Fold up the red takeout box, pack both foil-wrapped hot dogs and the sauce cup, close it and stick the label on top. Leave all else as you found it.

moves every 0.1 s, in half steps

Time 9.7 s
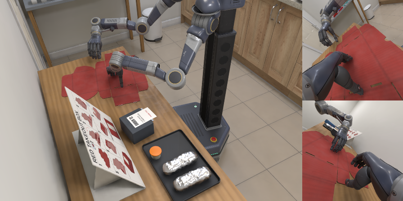C543 R406720590501585447503447415052t515514624i521580625m504580625r488581622l473583609e476695635 L441728541498600502537503407096t515513623i521396625m504395624r488393622l472397603e518689486

Lm501498502
hold
hold
Lm500497502
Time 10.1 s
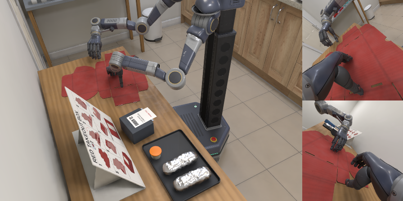C543 R406720590501585447503447415052t515514624i521580625m504580625r488581622l473583609e476695635 L440728541497600502537503407096t515513623i521396625m504395625r488393622l472397603e518690486

L504520500
Lt501498500
Lm500496501
hold
Lm500496501
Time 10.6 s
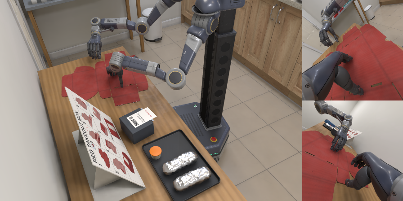C543 R406720590501585447503447415052t515514624i521580625m504580625r488581622l473583609e476695635 L440728541497600503537504407096t515513622i521396625m504395626r488393622l472397603e518690486

R500510500 Lm500496501
R499522496 Lt500497501m500495501
R500524494
R500516494 Lt501496501
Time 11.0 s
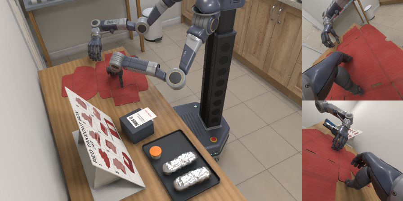C543 R406723589501585447503447415052t515514624i521580625m504580625r488581622l473583609e475695635 L440728541497600503537504407096t515512622i521396625m504394626r488393622l472397603e518690486

R501508491 Lt501495501m499495500
R503502486 Lt500496501
R505504485
R505504490
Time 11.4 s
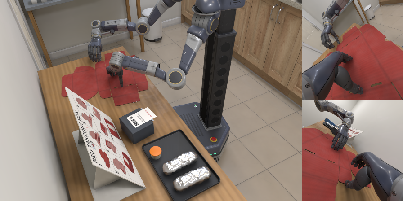C543 R406723587501585448503448415056t514510624i521580625m504580625r488581622l473583609e476695634 L441728541497600502537503407096t515511623i521396625m504394626r488393622l472397603e518690486

R503498492t501504500
R502486493t501506501 Lm500495499
R501474491
R502468489t502510500 Lm499494499
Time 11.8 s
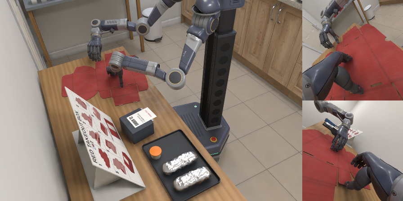C543 R406721586501585448503448415059t514507625i521580625m504580625r488581622l473583609e476695633 L440728541498600502537503407096t515511623i521396625m504394625r488393622l472397603e518689486

R504466483497500499500t502511500 Lm499494500
R507466478t502513499
R508468469t503515499
R510472460t503516499
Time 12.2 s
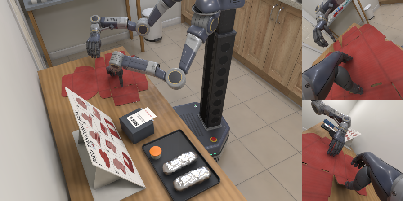C543 R407713583501585448502448415059t514506624i521580625m504580625r488581622l473583609e476695632 L441728541498600502537503407096t515511623i521396625m504394625r488393622l472396603e518689486

R512480453t503517499 Lm500494501
R514492446t503517499
R514508441
R514514446t500501501 Lt501497500
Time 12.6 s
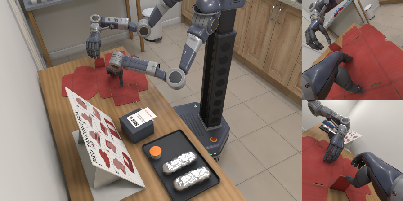C543 R409709573502585448503448415038t517527623i521580625m504580625r488581622l473583609e477696627 L441728541498600502537503407096t515510623i521396625m504394625r488393622l472396603e518689486

R511518455t499494501 Lm500494500
R511524462t498491502
R509530467t498488502
R507534474t498486502
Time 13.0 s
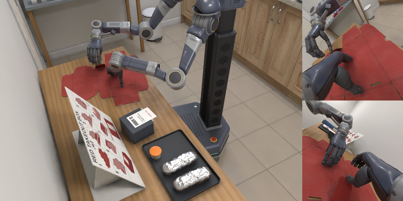C543 R412713563502585447503447415039t517526623i521580625m504580625r488581622l473583609e480698624 L441728541498600502537503407096t515510622i521396625m504393625r488393622l472396603e518689486

R504536481t498484501
R501532487t498487500
R503524490t499492500 Lm499496501
R503518497t499495500
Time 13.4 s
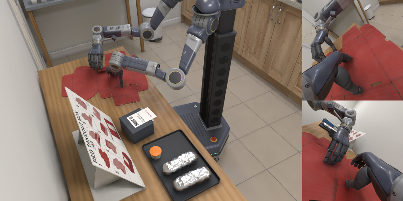C543 R413720560502585447502447415055t515510624i521580625m504580625r488581622l473583609e481699623 L441728541498600502537503407096t516511622i521396625m504393625r488393622l472396603e518689486

R500510500 Lm499496500
Rt500499500
Rt499500500
Rt500501500
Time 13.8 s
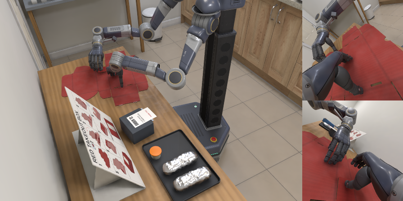C543 R413721560502585447502447415055t515510625i521580625m504580625r488581622l473583609e481699623 L441728541498600502537503407096t515511622i521396625m504393625r488393622l472396603e518689486

hold
Rt500502500
hold
Rt499503500
hold
R501502502t499503500
R498484511
R495460526t500502499 Lm499496500
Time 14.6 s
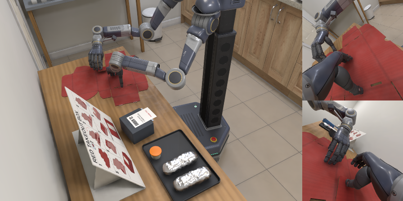C543 R413720560502585447502447415052t514514625i521580625m504580625r488581622l473583609e481699623 L441728541498600502537503407096t515511622i521396625m504393625r488393622l472396603e518689486

R490452540
R488460552t501500500
R485476563t501499500
R485492574 Lt501497501
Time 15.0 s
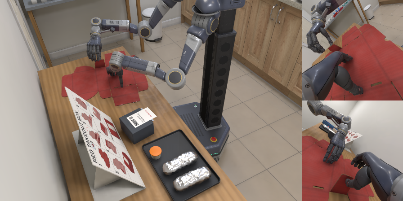C543 R410712573501585447502447415051t515514624i521580625m504580625r488581622l473583609e479697627 L441728541498600502537503407096t515511622i521396625m504393625r488393622l472396603e518689486

R520494563t500499500 Lm500497501
R564488544
R590486530500502500500 Lm499496501
R595488526498504501500
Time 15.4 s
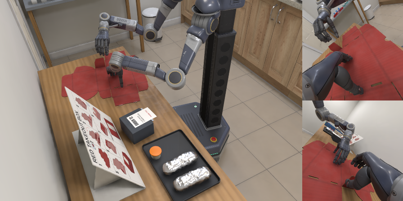C543 R423709583500585447501447415052t515513624i521580625m504580625r488581622l473583609e487705630 L440728541498600502537503407096t515511622i521396625m504394625r488393622l472396603e518689486

R597496519494510500500
R595504509489518500500
R594512501487524501500
R596518498486528503500
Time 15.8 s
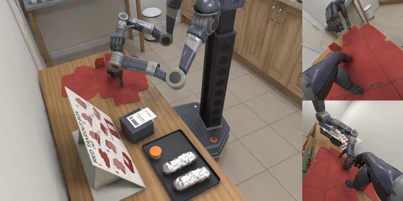C543 R444710584490580441489441420052t515513624i521580625m504580625r488581622l473583609e512716631 L441728541498600502537503407096t515511622i521396625m504394625r488393622l472396603e518689486

R596518498486528503500
R593518497485528501500
R592522495485528501500
R592526493486528503500e672450514 Lm500496500
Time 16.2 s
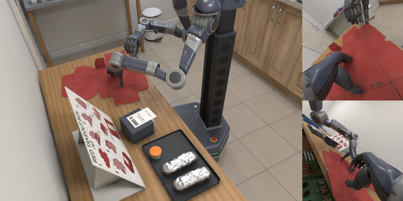C543 R464714583475574437474432431052t515513624i521580625m504580625r488581622l473583609e549715635 L441728541498600502537503407096t515511622i521396625m504394625r488393622l472396603e518689486

R570544486488522502500
R543566477494514500500
R521556481497506499500
R506524493
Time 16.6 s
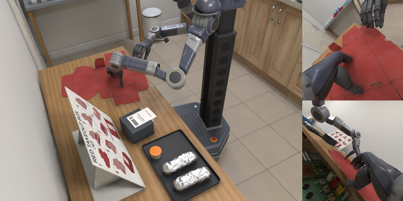C543 R473724579468571437468429437052t515513624i521580625m504580625r488581622l473583609e569706637 L441728541498600502537503407096t515511622i521396625m504393625r488393622l472396603e518689486

hold
hold
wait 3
R497500503
hold
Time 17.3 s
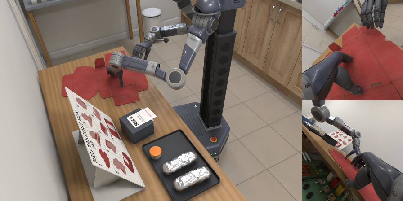C543 R473724580469571437468429437052t515513624i521580625m504580625r488581622l473583609e569707637 L441728541498600502537503407096t515511623i521396625m504393625r488393622l472396603e518689486

Lm500497501
hold
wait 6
R498516501
R496528500
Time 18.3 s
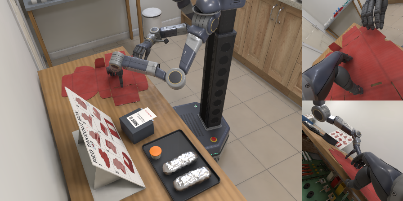C543 R472727580469571437468430437052t515513624i521580625m504580625r488581622l473583609e569707637 L441728541498600502537503407096t515511622i521396625m504393625r488393622l472396603e518689486

R487526499
R478520498
R473510495
R472498494
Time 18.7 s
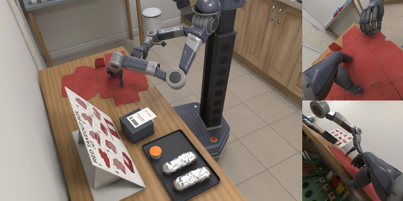C543 R468730578469571437468429437052t515513624i521580625m504580625r488581622l473583609e565709636 L441728541498600502537503407096t515511623i521396625m504393625r488393622l472396603e518689486

R481484496
R494472500
R496464501
R494458500
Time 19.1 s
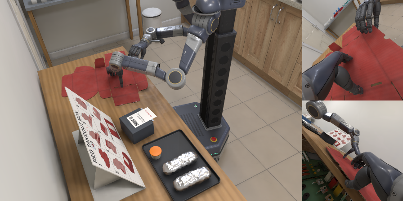C543 R466724578469571437468429437055t516510624i521580625m504580625r488581622l473583609e563710637 L441728541497600502537503407096t515511623i521396625m504393625r488393622l472396603e518689486

R485456499
R478460498t499505500
R473464495t499507501
R467468493
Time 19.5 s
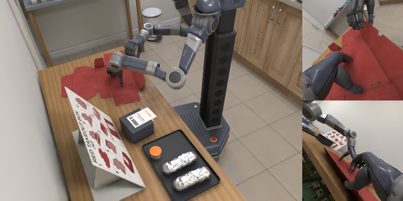C543 R461716577469571437468429437058t516508625i521580625m504580625r488581622l473583609e557713636 L440728541497600502537503407096t516511623i521396625m503393625r488393622l472396603e518689486

R462474491t499509500
R458480490t498511500 Lm501498501
R457488488t498512499 Lm501500501
R457496488t497512499
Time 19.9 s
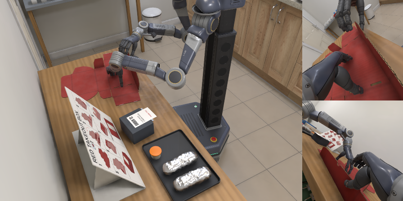C543 R453711575469571437468430437055t516510625i521580625m504580625r488581622l473583609e547716636 L440728541497600502537503407096t516510623i521396625m503391625r488393622l472396603e518689486

R460502490t497512499 Lm502501501
R464508490499498503500
R469512490t496511499 Lm502502501
R474512493
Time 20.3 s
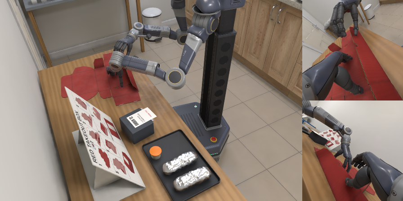C543 R446713573469571436469429437048t517517624i521580625m504580625r488581622l473583609e539717635 L440728541498600502537502407096t516510623i521396625m503391625r488393622l472396603e518689486

R484510497t495506499 Lm502503501
Rt495503499 Lt500497501
Rt495500500 Lm503504501
Rt495499500
Rt495497500 Lt500497500
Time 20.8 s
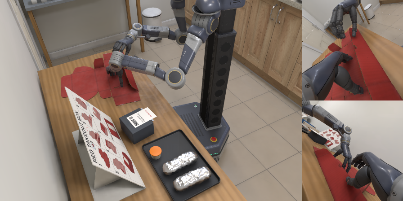C543 R445713573469570436469429437045t516520624i521580625m504580625r488581622l473583609e538717635 L440728541498600501538502407096t516511623i521396625m503392625r488393622l472396603e517689486

Rt495496500 Lt499497500m503504501
Rt495495500 Lm503505502
Rt495494500
Rt495493500 Lm503506502
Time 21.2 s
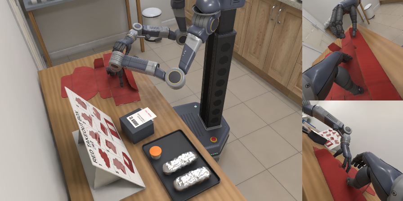C543 R445713572469570436469429437047t515518624i521580625m504580625r488581622l473583609e538717635 L440728541498600501538502407096t516511622i521396625m504391624r488393622l472396603e517689486

Rt495492500
Rt496492500 Lm503507503
Rt497492500
Lt498497501m503508503
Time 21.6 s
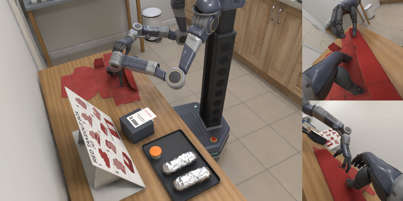C543 R445713573469570436469429437051t514514624i521580625m504580625r488581622l473583609e538717635 L440728541497600502538503407096t516511622i521396625m504391625r488393622l472396603e518689486

Rt497493500
Rt498494500 Lm503508502
Lm503508502
Lm503508502
R498506501t498495500 Lt498496501
Rt499496500 Lm503509502
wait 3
Rt499497501
Lt497496500
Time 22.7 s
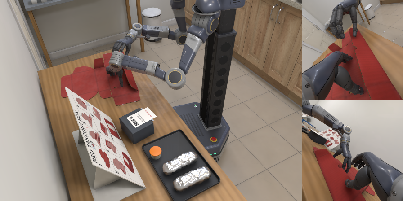C543 R444713573469570436469429437053t514512624i521580625m504580625r488581622l473583609e538717635 L440728542497600502538503408096t516512623i521396625m504393625r488393622l472396603e518689486

hold
Lm503510501
Rt499498500 Lm503510502
hold
Lm503511502
Rt500498499
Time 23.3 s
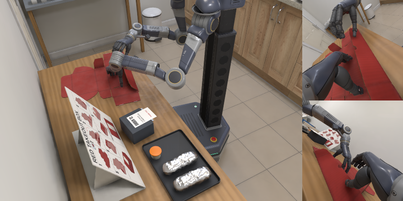C543 R444713573469570436469429437053t515512625i521580625m504580625r488581622l473583609e538717635 L440728541498600502538502407096t515511622i521396625m504392625r488393622l472396603e518689486

hold
hold
R518502508t499499500 Lm503511503
R543496518 Lt497496501
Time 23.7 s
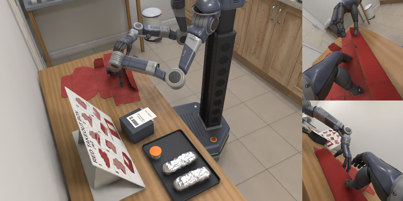C543 R446713573469570436469429437053t515512624i521580625m504580625r488581622l473583609e539717635 L440728542498600502538503407096t516512622i521396625m504393625r488393622l472396603e518689486

R559502520t499499500 Lm502512503
R563512519
R543516522502490499500t500501500
R514512527504476499500
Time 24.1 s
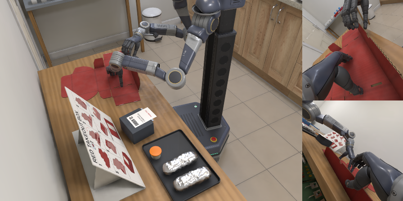C543 R458714579472571435473430435054t515512624i521580625m504580625r488581622l473583609e551715635 L440728542497600502538503407096t515512622i521396625m504393625r488393622l472396603e518689486

R499510530506468498500
R496510534506466498500t500501500
R498510533504466499500
R498508533504466499500
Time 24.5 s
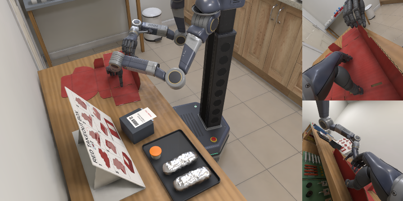C543 R458716585487573433487432428053t515513624i521580625m504580625r488581622l473583609e537718633 L440728542497600502538503407096t515512622i521396625m504393625r488393622l472396603e518689486

R498508533506466500500
R498508533506466500500
R498508533506466498500
R498508533506468498500
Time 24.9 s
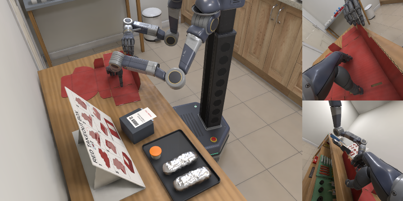C543 R458718593507576435508435425053t515513624i521580625m504581625r488581622l473583609e521717633 L440728542497600502538503407096t515512622i521396625m504393625r488393622l472396603e518689486

R498506524504478499500 Lm503512502
R499502509502490499500
hold
hold
hold
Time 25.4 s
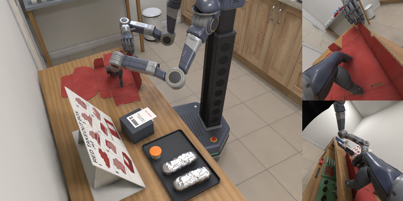C543 R458719596512576436514435425053t515513624i521580625m504581625r488581622l473583609e515716633 L440728542497600502538503407096t515512622i521396625m504394625r488393622l472396603e518689486

Rm500499500
R503500497 Lt498496501
hold
hold
hold
Lm503511502
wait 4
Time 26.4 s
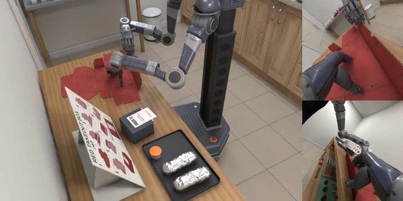C543 R458719595511576436514435425053t515513624i521580625m504580625r488581622l473583609e516716633 L440728542497600502538503407096t515512623i521396625m504394625r488393622l472396603e518689486

R486496503
R472492504502500499500m500499499
R461484500m500500499
R456480491m500501500
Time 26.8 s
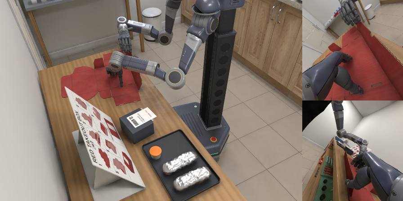C543 R453717596512577437513436424052t515513624i521580625m504579625r488581622l473583609e510715633 L440728542497600502538503407096t515512623i521396625m504394625r488393622l472396603e518689486

R454482481m500501501
R457486471t500501500
R463490465
R472492461
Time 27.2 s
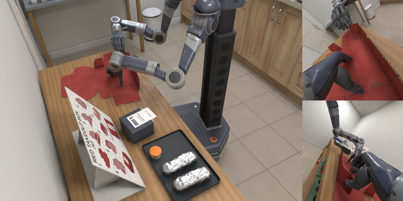C543 R443714590512577437513436425053t516512624i521580625m504581626r488581622l473583609e502712633 L440728542497600502538503407096t515511623i521396625m504394625r488393622l472396603e518689486

R484496457t498502500
R496496455
R507496457
R515498460t498502500
